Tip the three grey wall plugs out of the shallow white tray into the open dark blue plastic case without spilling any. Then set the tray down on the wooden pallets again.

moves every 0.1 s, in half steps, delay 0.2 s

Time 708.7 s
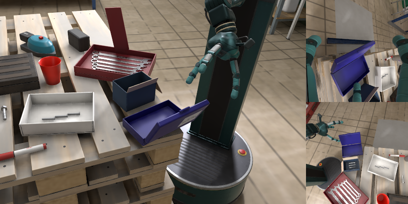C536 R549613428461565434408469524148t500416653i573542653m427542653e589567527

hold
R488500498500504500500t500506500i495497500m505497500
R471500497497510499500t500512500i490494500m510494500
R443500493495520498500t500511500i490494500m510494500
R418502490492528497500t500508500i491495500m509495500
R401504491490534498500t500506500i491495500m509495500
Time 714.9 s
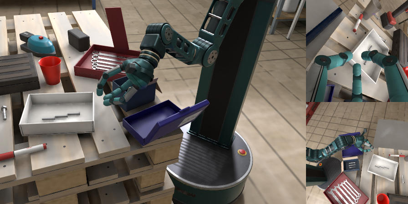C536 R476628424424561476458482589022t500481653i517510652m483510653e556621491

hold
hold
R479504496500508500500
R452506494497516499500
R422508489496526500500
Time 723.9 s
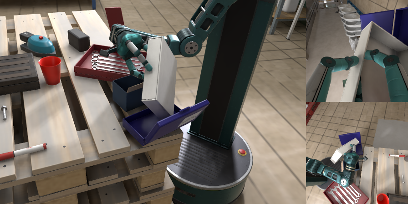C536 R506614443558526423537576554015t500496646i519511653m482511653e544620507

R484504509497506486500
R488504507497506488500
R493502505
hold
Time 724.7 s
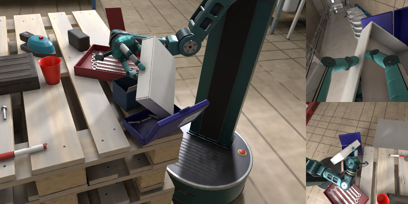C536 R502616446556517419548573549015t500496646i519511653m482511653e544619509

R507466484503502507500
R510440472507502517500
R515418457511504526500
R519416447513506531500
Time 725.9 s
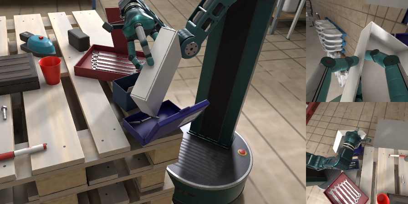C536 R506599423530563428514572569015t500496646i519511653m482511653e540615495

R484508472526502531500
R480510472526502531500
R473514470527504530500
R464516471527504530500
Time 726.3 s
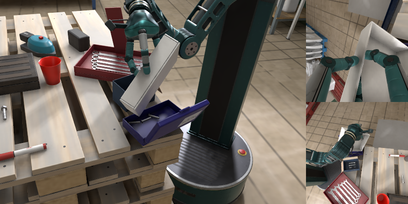C536 R503602417513580441501559580015t500496646i519511653m482511653e537612487

R458518472527504530500
R451520475527506530500
R446522479526506531500
R442522485525506533500
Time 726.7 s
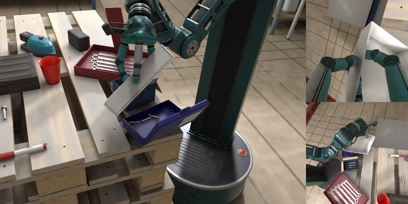C536 R494606411493590458492542591015t500496646i519511653m482511653e535607479

R442524489525506533500
R443528493523504534500
R441532498523504534500
R437538504521502535500
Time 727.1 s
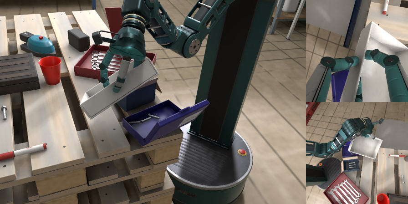C536 R482612408470592475489523597015t500496647i519511653m482510653e536604473

R431542511520502537500
R426552515519502535500
R420560520517504536500
R417568524514504533500
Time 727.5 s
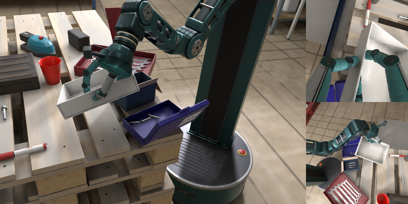C536 R467620410448584489487505599015t500496647i519511653m482510653e537605473

R418572527510504528500
R422576526508502525500
R428582525505502522500
R444580521503502518500
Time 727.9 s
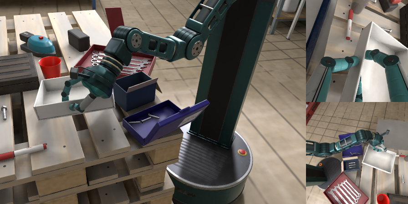C536 R450634415431572498490493599015t500496647i519511653m482510653e537606476

R461572516503502514500
R478560509504502509500
R489548505502502506500
R496536502
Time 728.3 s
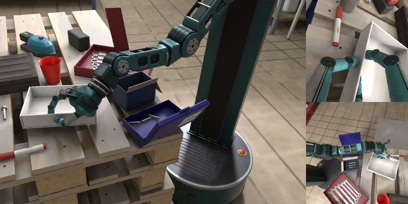C536 R439650418423564501492489599015t500496647i519511653m482510653e533603476

R499526503501500502500
R499514503
R501510502
hold
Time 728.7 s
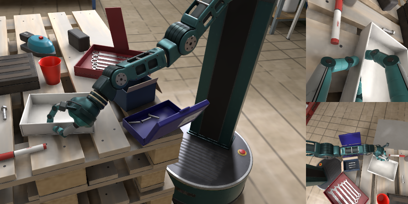C536 R438656419421562501492488599015t500496646i519511653m482510653e532601474

hold
Rt500505495
Rt500491498
Rt500491498
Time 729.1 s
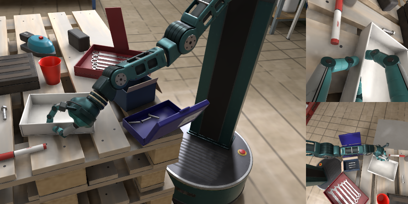C536 R438656419421562501492488599015t500495646i519511653m482510653e531601474

R503508501t500491498i495496498m502499500
Rt500488499i500499500m499500500
Rt500493502i503501501m497501501
Rt500498503i504501501m497501501
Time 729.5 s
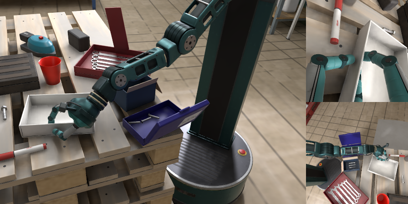C536 R438657419421562502493488599017t500483644i515508652m486508652e532601474

hold
Rt500502501
hold
hold
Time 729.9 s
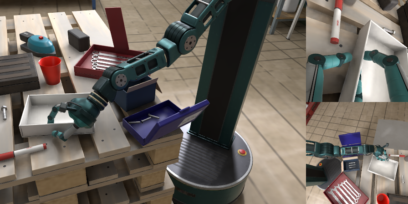C536 R438657419421562502492488599021t500481647i518510653m486508651e532601474

R501494502t500489506i509505500m485508501
R500480506t500483506i513508500m478513501
R501458508t500483504i514508500m475515500
R505440507m482511499
R513428505m497502500
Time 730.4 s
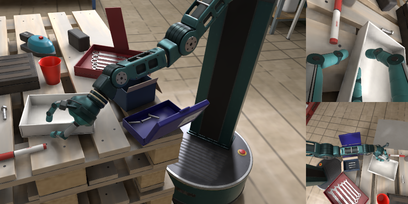C536 R438653420422562502492488599054t500466653i529517653m467519653e533603476

R521426504m504497501
R533424506501500502500m506496501
R542424507
R544438506
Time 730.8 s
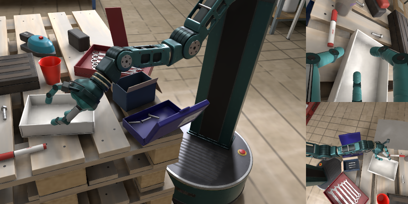C536 R442638421421562501492488599062t500462653i533519653m465520653e538608478

R538456504
R523478503
hold
hold
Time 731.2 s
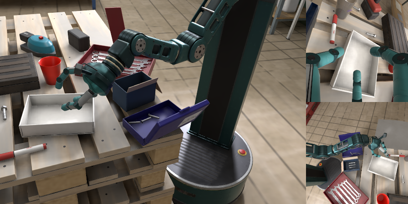C536 R450628422421561502492488599061t500462653i533519653m466519653e542611479

hold
hold
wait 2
R499498498
hold
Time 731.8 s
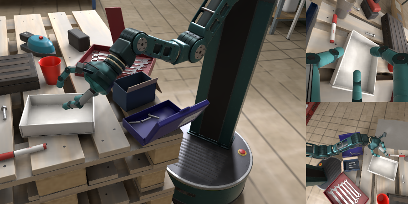C536 R450628422421561502493487599061t500462653i533519653m466519653e542611479

hold
hold
hold
hold
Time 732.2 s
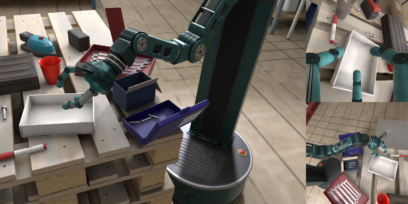C536 R450627422421561502493487599061t500462653i533519653m466519653e542611479

hold
hold
hold
hold
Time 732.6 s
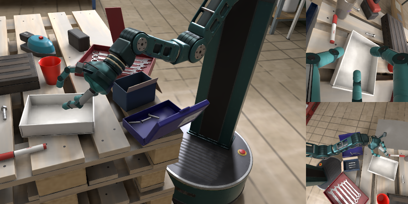C536 R450627422421561502493487599061t500462653i533519653m466519653e542611479

hold
hold
hold
hold
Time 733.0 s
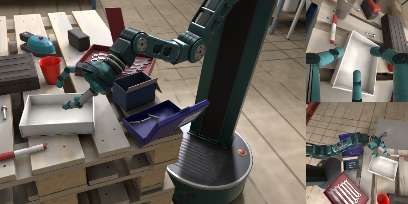C536 R450627422421561502493487599061t500462653i533519653m466519653e542611479

done
